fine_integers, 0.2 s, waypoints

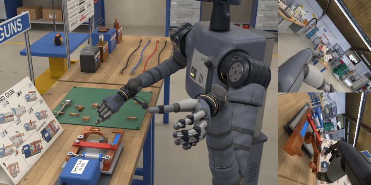R 427 -303 87, 66 -17 -73, 54 78 31, 36, tips 15 12 125, 15 82 126, 7 43 74, -10 41 66, -21 39 60. L 462 489 501, 100 7 4, 8 -99 -11, 96, tips 15 12 123, 21 -106 124, 4 -106 125, -13 -107 122, -28 -104 102. Base. Camera 737 1124 872, -30 -86 -41, -95 33 -1
42673,-30315,8692,8405,22381,1035,3605,1466,1192,12473,1495,8247,12590,662,4347,7409,-1007,4050,6588,-2150,3901,5970,46155,48878,50089,-20943,343,-21620,9600,1503,1196,12310,2111,-10565,12424,397,-10618,12530,-1256,-10691,12154,-2816,-10437,10222,0,0,0

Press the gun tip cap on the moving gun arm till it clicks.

42954,-30447,9484,10192,22941,1291,5874,1466,-280,12459,1498,9768,12582,661,4348,7421,-1012,4039,6517,-2108,3904,5940,46180,48876,50084,-20946,345,-21617,9600,1501,1195,12310,2112,-10563,12425,397,-10616,12531,-1257,-10692,12153,-2816,-10436,10223,-4,-7,-4
